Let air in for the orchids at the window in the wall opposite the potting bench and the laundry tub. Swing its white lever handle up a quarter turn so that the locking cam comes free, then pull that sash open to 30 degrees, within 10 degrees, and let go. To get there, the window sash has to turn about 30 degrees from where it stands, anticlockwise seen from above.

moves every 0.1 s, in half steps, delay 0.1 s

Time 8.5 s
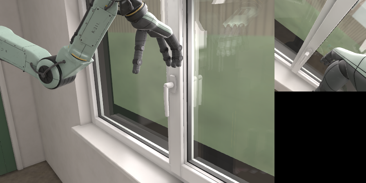C516 R510537447500600500582500558115t519487648i527625649m505626650r484626645e432539452

hold
R501506503504504500500t500503501i500496501m500496500r500496500
R501516507511510501500t500507501i500493501m500493500r500493500
R501530512518518501500t500510501i500491500m500490500r500490500
R502538513522524501500t500510500i500491500m500490500r500490500
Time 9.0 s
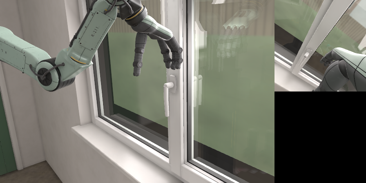C516 R511541449500600508586496551104t520495649i527617650m505618650r484619645e430543452

R501544514524526502500t500510500i500491500m500490500r500490500
R500546513527526501500t500510500i500490500m500490500r500490500
R500548513527526501500t500511500i500490500m500489500r500490500
R500548513527526501500t500511500i500490500m500489500r500489500
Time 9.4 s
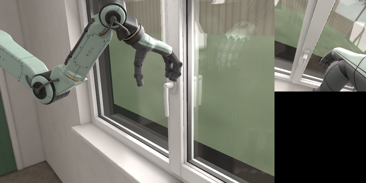C516 R511551452503596527594488531078t520508649i527604650m505605650r484605645e423554454

R499548515527526501500t500500499i500499500m500499500r500494500
R497548514526526503500t500508500i500495500m500498500r500495500
R497548514524526502500t500499500i500498500m500498500r500499500
R499548515525526500500t500503500i500495500m500495500r500498500
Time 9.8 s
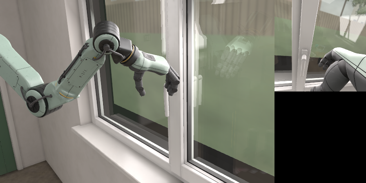C516 R511561456509589545599486509065t520515649i527598650m505600650r484598645e415566457

R499546515527526501500t500506500i500496500m500498500
R499544515526526503500t501520498i500490499m500496499
R500542516524526502500t500501500i500500499m500498500
R501540519525526500500i500503500m500499500
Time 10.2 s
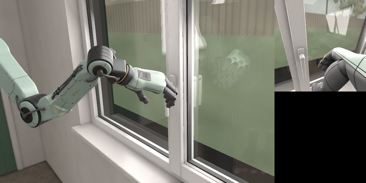C516 R512571460519579559598487486048t520526648i527591649m505595649r484597645e406576462

R503536520527528501500
R503534520526526503500
R504530522525526500500
R507526524525526500500
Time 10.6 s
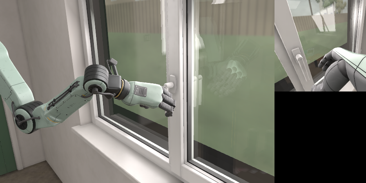C516 R513578465532566569593493464059t519517649i527595650m505596650r484597645e397584469

R507520520522524501500
R507512517518518501500
R505506512511510501500
R503502504
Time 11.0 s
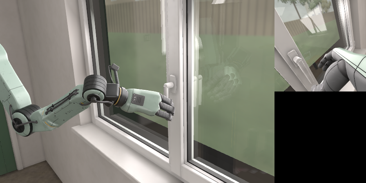C516 R515580469541556572587500451059t519517649i527595650m505596650r484597645e393587473

R500502500500502500500
hold
Rt500501500
R504500509t500504500i500496500m500496500r500496500
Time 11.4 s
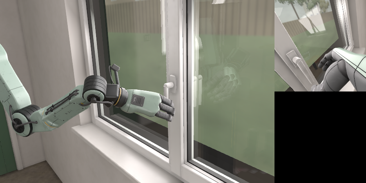C516 R515580469542556572587500450059t519517649i527595650m505596650r484597645e392588473

R511506522t500505500i500495500m500495500r500495500
R518510535t500505500i500495500m500495500r500495500
R523514542t500504500i500495500m500495500r500495500
R524514545t500504500i500495500m500495500r500495500
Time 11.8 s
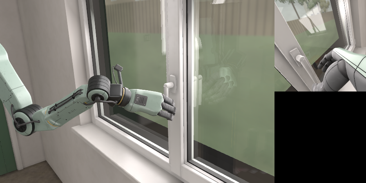C516 R519582476541556572587500450047t520523649i527589650m505589650r484591646e393588476

R520512538t500503500i500495500m500495500r500495500
R514508528t500504500i500495500m500495500r500495500
R510506519t500504500i500495500m500495500r500495500
R504504509t500504500i500495500m500495500r500495500
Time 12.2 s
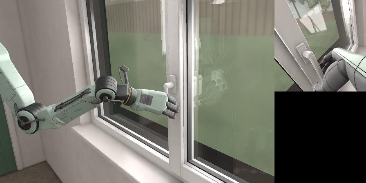C516 R522585483541556572587500450036t520527649i527583650m505583650r484584646e395587479

R501502503t500504500i500495500m500495500r500495500
Rt500504500i500495500m500495500r500495500
R500500500t500505500i500495500m500495500r500495500
Rt500505500i500495500m500495500r500495500
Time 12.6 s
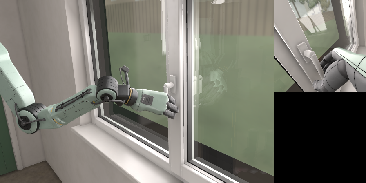C516 R523585483541556572587500450027t520531649i527577650m505577650r484578646e395588479

Rt499505500i500495500m500501500r500495500
Rt499505500i500495500r500495500
R501500503t500505500i500495500r500495500
R504500500498500499500t500505500i500494500r500495500
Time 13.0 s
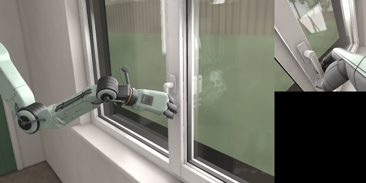C516 R523585483541556572587500450016t519539649i527570650m505578650r484572646e395587479

R511498492490500493500t500505500i500494500r500500499
R515496485483500486500t500505500i500494500
R520494476476500482500t500502499i500498499m500499499r499500500
R522490468472500480500t501514496i500495498m500497499r500499500
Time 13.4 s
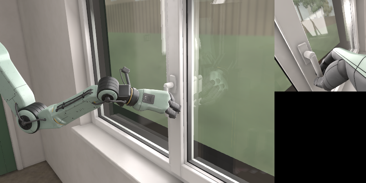C516 R525584481546561565586486452018t521533651i527563650m505578650r484571645e395587479

R527486462470500479500t501530490i500491495m500494498r500498499
R527482458469502477500t501545484i499486493m500492497r501496499
R527478453469502477500t501546484r501497499
R526472457469502477500
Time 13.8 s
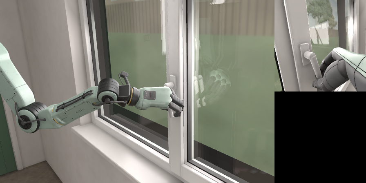C516 R530583475555566550583463458008t521536650i526556646m505570647r484567644e395587479

R522468464470502475500r500499500
R516466470470502475500t503536486
R514464474470500475500t503535486
R515460476470500475500r500499500
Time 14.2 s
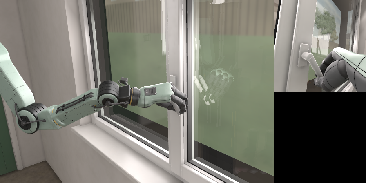C516 R533579471567566535575441469005t520539649i526557647m505569646r484566644e394588479

R513458475470500475500
R511456479470500475500r500499500
R509454480470502475500r500499500
R508454481469500477500
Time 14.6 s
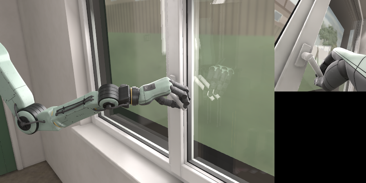C516 R535574468577560520563424484005t519539649i526557647m505569646r484565644e393589480

R506452485469500477500r500499500
R505450487470500475500
R503450490470500475500r500499500
R500450491470500475500
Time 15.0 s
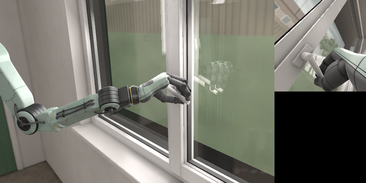C516 R536569466586551507551414504004t520540649i526557647m505569646r484564644e393589480

R498450495470500475500r500499500
R497450496474500477500
R494448499480500482500r500498500
R494454499486500488500
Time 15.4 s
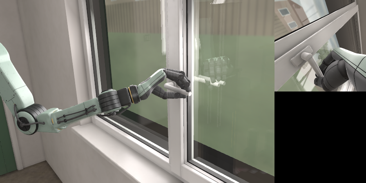C516 R537564465592540499539410520004t520540649i526557647m505569646r484564644e392589480

R494462499493498492500r500499500
Rr500502500
R495464497500500496500r500503501
Rr500501500
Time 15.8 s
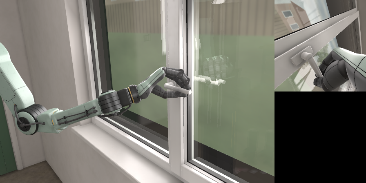C516 R537563465593537498536410524006t521537649i526556646m505569646r484564645e392589479

R494464499r500498499
R493468496
R490480490499498497500
R481490481499494497500
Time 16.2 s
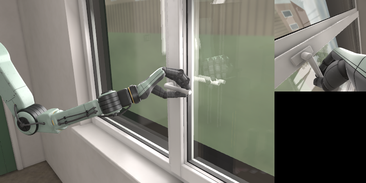C516 R536563465593536498536410524005t521539649i526558647m505569646r484562644e392589479

R464494465499492497500
R446496448501488498500
R429498430500484500500t502530488i500487495m500499500r500498499
R421500419500482500500i500486494m500498499
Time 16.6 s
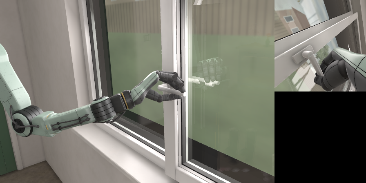C516 R527564456593535506532410528003t522544648i526561648m505571647r484565645e388590475

R424498413502482501500
R428498414502482501500
R435498415502480501500
R440498413501480503500t501527489m500497499r501496498
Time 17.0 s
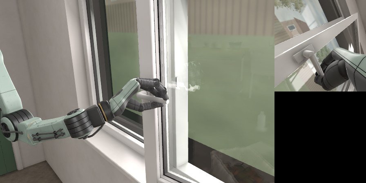C516 R510564439592534519527409532002t522545648i526560648m505570647r484565644e384589465

R442496410501480503500
R444496406501480503500
R446496403501482503500
R450496403501482503500
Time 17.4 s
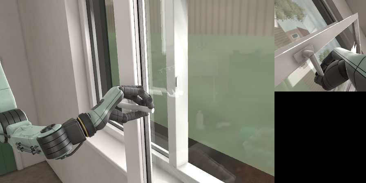C516 R498565420588534532522409536001t522545648i526560648m505570647r484565644e386582450

R458498409501482503500
R466498420501484503500
R475496437501488503500
R482496454501490503500
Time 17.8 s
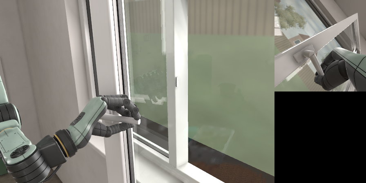C516 R489565403584534541518409538001t522545648i526559648m505570647r484565644e389570434

R489496469501492503500
R494496481
R499496493500498504500
Rt500526489r501497499
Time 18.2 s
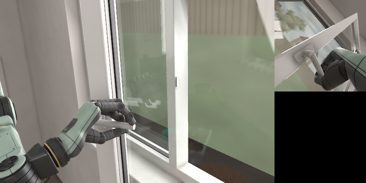C516 R487565398583534544517409538001t522545648i526559648m505570647r484565644e390564428

hold
hold
R502504501t500517494i500492496r500498499
Rt500504499i500498499m500499500r500499500
R500502500t500499500i500500499m500501500r500499500
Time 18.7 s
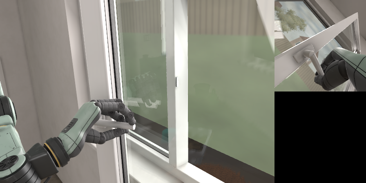C516 R487565398583535544517409539002t522544648i526560648m505570647r484566644e390564428

R498502499t500499500i500501500r500501500
R496502498t500499500m500501500
R495500497m500501500r500501500
R489496494t500496500i500503500m500503500r500504500
